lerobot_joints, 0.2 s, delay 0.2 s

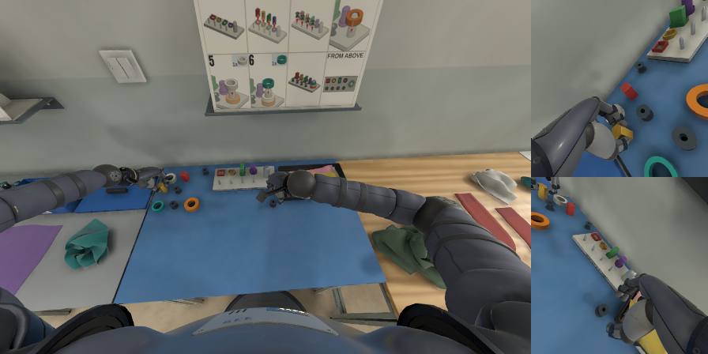R joints 53 33 -78 115 27 -73 59, 479 -38 98, 0 0 -100, 93 37 0, 48, tips 15 15 124, 24 78 126, 6 78 125, -10 40 66, -21 39 60. L joints 68 67 -101 78 98 -21 -14, 559 443 34, 0 0 -100, -95 30 0, 16, tips 15 -31 124, 24 -61 125, 6 -63 125, -10 -43 56, -22 -42 51. Torso joints 752. Base. Head 0 52. Camera 125 0 657, 62 0 -79, 0 -100 0
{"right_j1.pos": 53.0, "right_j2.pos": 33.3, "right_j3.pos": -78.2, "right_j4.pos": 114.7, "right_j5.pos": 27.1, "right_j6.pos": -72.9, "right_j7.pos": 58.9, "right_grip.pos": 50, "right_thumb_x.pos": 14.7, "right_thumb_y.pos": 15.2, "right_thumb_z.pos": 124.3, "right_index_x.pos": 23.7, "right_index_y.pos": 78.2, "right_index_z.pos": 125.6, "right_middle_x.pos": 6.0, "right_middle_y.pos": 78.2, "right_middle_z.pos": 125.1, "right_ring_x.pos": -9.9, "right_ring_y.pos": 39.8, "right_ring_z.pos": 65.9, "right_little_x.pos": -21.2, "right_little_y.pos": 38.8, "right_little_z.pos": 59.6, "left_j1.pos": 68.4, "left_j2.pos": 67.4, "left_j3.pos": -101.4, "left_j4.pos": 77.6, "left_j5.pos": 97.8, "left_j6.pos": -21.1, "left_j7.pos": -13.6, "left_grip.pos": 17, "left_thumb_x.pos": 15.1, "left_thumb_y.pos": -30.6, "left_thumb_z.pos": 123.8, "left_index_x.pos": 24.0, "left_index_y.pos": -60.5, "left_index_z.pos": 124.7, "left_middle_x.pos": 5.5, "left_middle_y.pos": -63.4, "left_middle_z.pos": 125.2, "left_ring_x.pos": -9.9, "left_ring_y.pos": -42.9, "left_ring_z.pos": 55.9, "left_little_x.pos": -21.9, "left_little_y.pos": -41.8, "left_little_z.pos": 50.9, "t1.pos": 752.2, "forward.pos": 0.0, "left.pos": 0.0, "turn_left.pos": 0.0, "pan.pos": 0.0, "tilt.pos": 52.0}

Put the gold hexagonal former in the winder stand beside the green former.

{"right_j1.pos": 53.0, "right_j2.pos": 33.3, "right_j3.pos": -78.2, "right_j4.pos": 114.7, "right_j5.pos": 27.2, "right_j6.pos": -72.9, "right_j7.pos": 58.9, "right_grip.pos": 50, "right_thumb_x.pos": 14.8, "right_thumb_y.pos": 14.9, "right_thumb_z.pos": 124.3, "right_index_x.pos": 23.7, "right_index_y.pos": 78.4, "right_index_z.pos": 125.6, "right_middle_x.pos": 5.9, "right_middle_y.pos": 77.7, "right_middle_z.pos": 125.0, "right_ring_x.pos": -9.9, "right_ring_y.pos": 39.8, "right_ring_z.pos": 65.8, "right_little_x.pos": -21.3, "right_little_y.pos": 39.2, "right_little_z.pos": 59.3, "left_j1.pos": 71.2, "left_j2.pos": 69.0, "left_j3.pos": -101.4, "left_j4.pos": 80.7, "left_j5.pos": 94.1, "left_j6.pos": -23.6, "left_j7.pos": -9.4, "left_grip.pos": 1, "left_thumb_x.pos": 14.9, "left_thumb_y.pos": -44.5, "left_thumb_z.pos": 119.6, "left_index_x.pos": 23.1, "left_index_y.pos": -56.2, "left_index_z.pos": 123.4, "left_middle_x.pos": 5.5, "left_middle_y.pos": -54.0, "left_middle_z.pos": 121.3, "left_ring_x.pos": -10.3, "left_ring_y.pos": -42.4, "left_ring_z.pos": 55.8, "left_little_x.pos": -21.5, "left_little_y.pos": -41.9, "left_little_z.pos": 51.0, "t1.pos": 752.2, "forward.pos": 0.1, "left.pos": 0.0, "turn_left.pos": 0.0, "pan.pos": 0.0, "tilt.pos": 52.0}
